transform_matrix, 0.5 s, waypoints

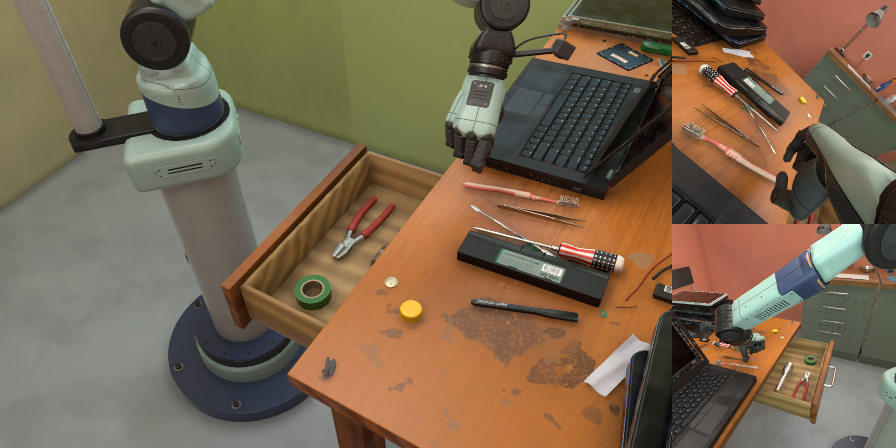R 494 -347 813, 0 0 -100, -59 -81 0, 7, tips 18 31 106, 18 62 107, 6 43 74, -10 40 66, -21 39 59. Camera 173 -1063 1447, 7 71 -70, 98 -20 -10
matrix: 0.805 -0.593 0.001 0.494 -0.593 -0.805 -0.003 -0.347 0.003 0.002 -1.000 0.813; gripper: 0.007; thumb: 0.018 0.031 0.106; index: 0.018 0.062 0.107; middle: 0.006 0.043 0.074; ring: -0.010 0.040 0.066; little: -0.021 0.039 0.059

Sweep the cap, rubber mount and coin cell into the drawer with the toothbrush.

matrix: 0.835 -0.550 -0.004 0.493 -0.550 -0.835 0.008 -0.346 -0.008 -0.004 -1.000 0.751; gripper: 0.009; thumb: 0.018 0.030 0.106; index: 0.018 0.064 0.108; middle: 0.006 0.044 0.074; ring: -0.010 0.040 0.065
